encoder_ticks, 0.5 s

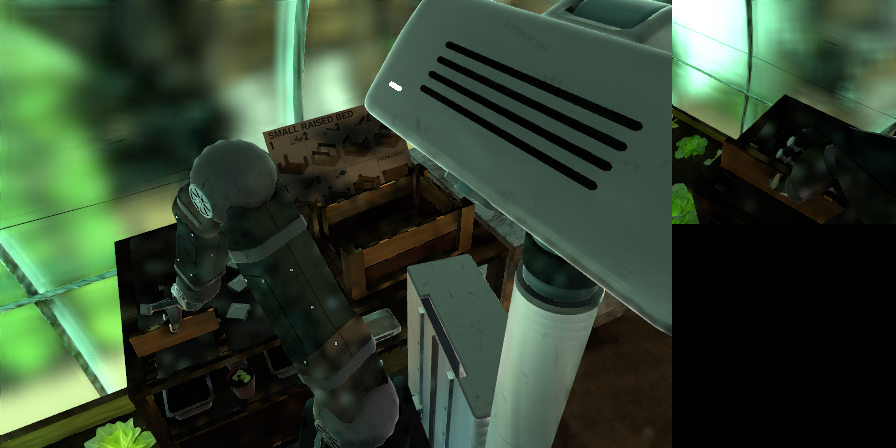R joints 54 21 129 -12 32, 381 -390 125, 34 7 -94, 19 -98 -1, 7, tips 15 36 124, 24 58 125, 6 58 125. Torso joints 679. Base. Camera 101 372 908, -9 -78 -62, -98 19 -10
2663,2289,3518,1915,2414,7,15,36,124,24,58,125,6,58,125,679,0,0,2048

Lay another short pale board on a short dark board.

2710,2318,3299,2121,2350,0,17,52,118,22,48,122,5,51,122,679,0,0,2048
